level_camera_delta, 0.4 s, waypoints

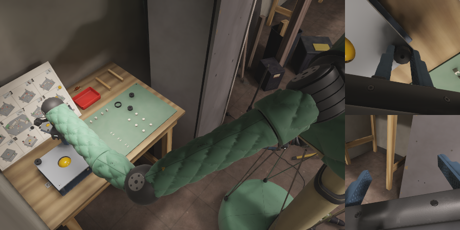R 548 1290 892, -97 14 17, 11 -34 93, 110. L -432 1046 696, -1 100 0, 11 0 99, 27. Base. Camera 1983, 2 78 63, 100 -3 0

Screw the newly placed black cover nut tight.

R500500500501499500500 L500499500500506500510 B500500500
